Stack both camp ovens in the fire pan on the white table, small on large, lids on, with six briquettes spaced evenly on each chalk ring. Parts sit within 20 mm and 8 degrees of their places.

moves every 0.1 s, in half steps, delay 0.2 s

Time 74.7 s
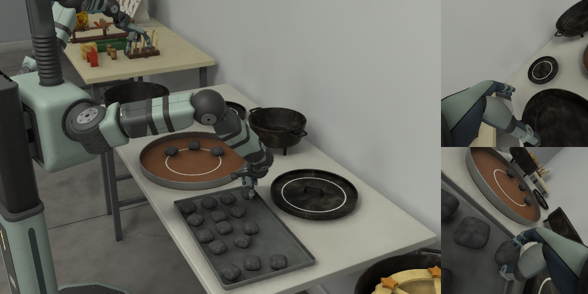C528 R526725606501600501481499598040t513512604i520565605m505564605r492534552e495627550 L422650745500600500423500436081t513511603i520411604m505411605r491466556e383585667

R463438521500496500500t501521496m500490497r500500498
R438438538500492500500t501519496i500491498m500491497
R419456552500490500500
R411478557500488500500t501518497i500492499r500501498
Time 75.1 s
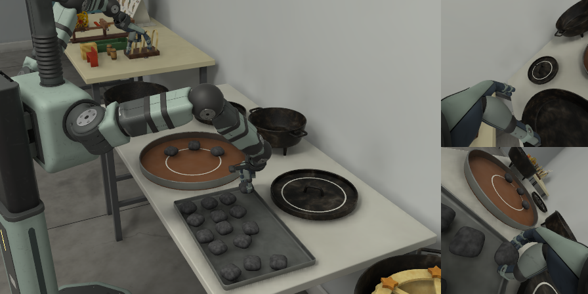C528 R523718608500600501479499598039t513512604i520564605m505564605r492534550e493621548 L422650745500600500423500436081t513511603i520411604m505411605r491466556e383586667

R408494561500488500500
R405498560500488500500t501519497m499491498
R405500558500488500500t501518497r500501499
R405500560500486500500e490496551
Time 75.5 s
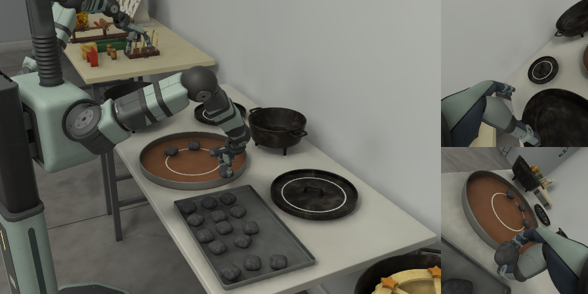C528 R506712620501600501471500596039t513512604i520564605m506564605r492535548e490613555 L422650746500600500423500436081t513511603i520411604m505411605r491466556e383586667

R405500560500486500500t500516497i499493499m500492498
R407500559501488502500
R407502559501488502500r500501500
R408504561502488499500
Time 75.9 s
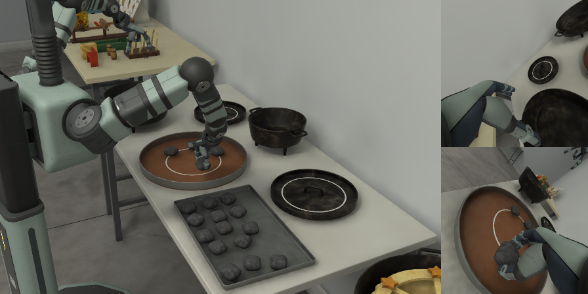C528 R486712633501600500462500592040t513512604i520564606m505564605r492536547e487611565 L421650746500600500423500436081t513511603i520411604m505411605r491466556e383585667

R409510558502488499500
R414520554500488500500
R433536542500490500500
R454548529
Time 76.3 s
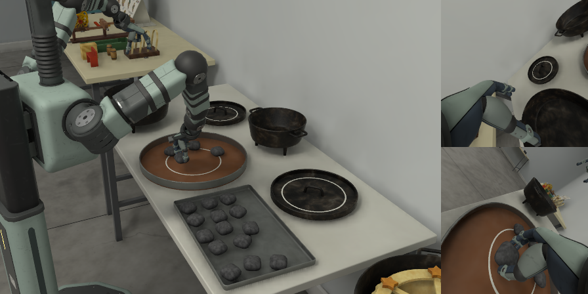C528 R467714646500600501454499589040t512512604i520564606m505564605r492537547e482611579 L421650746500600500423500436081t513511603i520411604m505411605r491466556e383585667

R476546514503498501500
R489538504
R497522499
hold
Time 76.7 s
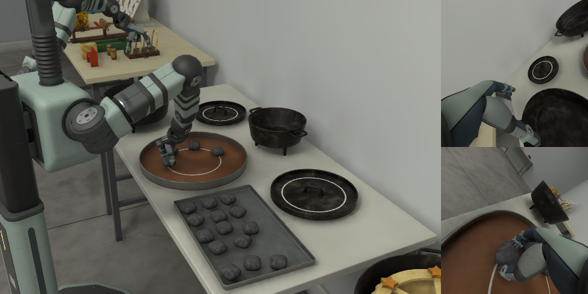C528 R456722653500600501450499586040t512512604i520564606m505564605r492537547e479619590 L421650746500600500423500436081t513511603i520411604m505411605r491466556e383585667

Rt502519497i499492499m500491498
Rt502520497
Rt501515498i499494499m500493498
R500502496t500505500i500498500m500498500
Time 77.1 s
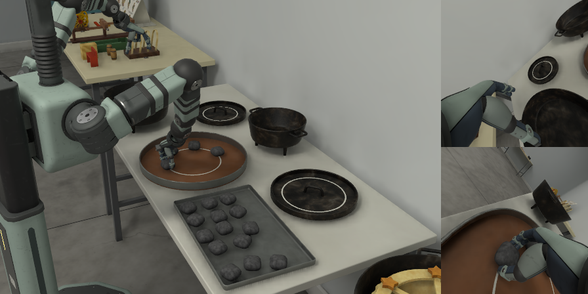C528 R455725653500600502450499586040t512512604i520564605m505564605r492537547e480621591 L421650746500600500423500436081t513511603i520411604m505411605r491466556e383585667

R500500496t500499500i500501500m500501500
hold
Ri500501500m500501500
R501500497499500498500t500499500i500501500m500501500
R502496495t500497500i500503500m500503500
R504470490500504500500t500493500i500509500m500508500r500499502
R511446480501508502500t500491500i500511500m500511500r500498505
